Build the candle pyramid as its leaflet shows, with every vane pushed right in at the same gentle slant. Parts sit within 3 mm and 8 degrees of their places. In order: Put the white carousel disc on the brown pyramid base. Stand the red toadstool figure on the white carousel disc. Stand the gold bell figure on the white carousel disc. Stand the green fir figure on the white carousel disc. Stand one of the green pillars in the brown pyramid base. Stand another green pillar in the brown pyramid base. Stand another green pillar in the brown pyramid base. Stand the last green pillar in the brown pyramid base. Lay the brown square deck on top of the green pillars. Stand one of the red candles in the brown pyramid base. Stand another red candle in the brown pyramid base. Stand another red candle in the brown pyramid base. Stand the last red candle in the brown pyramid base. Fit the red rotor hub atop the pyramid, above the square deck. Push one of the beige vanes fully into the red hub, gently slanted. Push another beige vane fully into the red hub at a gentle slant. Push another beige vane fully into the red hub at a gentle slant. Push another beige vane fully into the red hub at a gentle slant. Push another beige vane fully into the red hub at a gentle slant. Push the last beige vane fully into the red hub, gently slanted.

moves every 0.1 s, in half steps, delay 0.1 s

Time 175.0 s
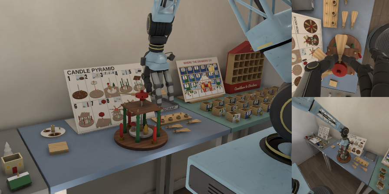C517 R508578526494599514555515418006t500483675i530595676m500512678r470595676e534438427

hold
R499500498
hold
hold
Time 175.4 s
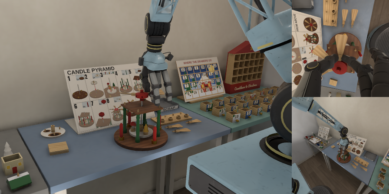C517 R507577525494599515555515418006t500483675i530595676m500512678r470595676e534438427

Rt500507498m500489496
Rt500501500m500499500
Rt500499500m500501500
hold
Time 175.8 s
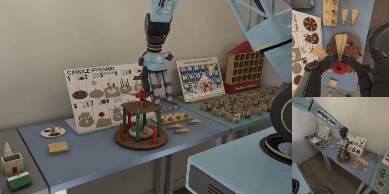C517 R507578525494599514555515418007t500482676i530595676m500513678r470595676e534438427

Rt500499499m500500499
Rt500499499m500500499
Rt500495500m500504500
Rt500494500i500514492m500507500r500514492
